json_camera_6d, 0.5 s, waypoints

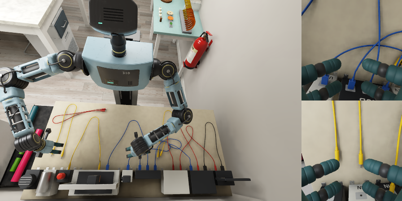R -565 282 797, -12 45 88, 99 10 8, 30, tips 19 -23 109, 19 23 109, -19 23 109, -19 -23 109. L -79 309 831, -13 44 89, 97 -14 21, 26, tips 19 21 109, 19 -21 109, -19 -21 109, -19 22 109. Base. Camera 984, 13 -45 -88
{"right": {"position": [-0.565, 0.282, 0.797], "rotation": [0.054, -0.885, 0.463, 0.992, 0.102, 0.079], "gripper": 0.030, "thumb": [0.019, -0.023, 0.109], "index": [0.019, 0.023, 0.109], "middle": [-0.019, 0.023, 0.109], "ring": [-0.019, -0.023, 0.109]}, "left": {"position": [-0.079, 0.309, 0.831], "rotation": [-0.214, -0.885, 0.413, 0.968, -0.137, 0.209], "gripper": 0.026, "thumb": [0.019, 0.021, 0.109], "index": [0.019, -0.021, 0.109], "middle": [-0.019, -0.021, 0.109], "ring": [-0.019, 0.022, 0.109]}, "base": [0.000, 0.000, 0.000]}

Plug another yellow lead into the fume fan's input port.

{"right": {"position": [-0.600, 0.275, 0.796], "rotation": [0.057, -0.885, 0.462, 0.991, 0.107, 0.083], "gripper": 0.030, "thumb": [0.019, -0.023, 0.109], "index": [0.019, 0.022, 0.109], "middle": [-0.019, 0.023, 0.109], "ring": [-0.019, -0.023, 0.109]}, "left": {"position": [-0.079, 0.309, 0.831], "rotation": [-0.214, -0.885, 0.414, 0.968, -0.137, 0.209], "gripper": 0.026, "thumb": [0.019, 0.022, 0.109], "index": [0.019, -0.022, 0.109], "middle": [-0.019, -0.021, 0.109], "ring": [-0.019, 0.021, 0.109]}, "base": [0.000, 0.000, 0.000]}
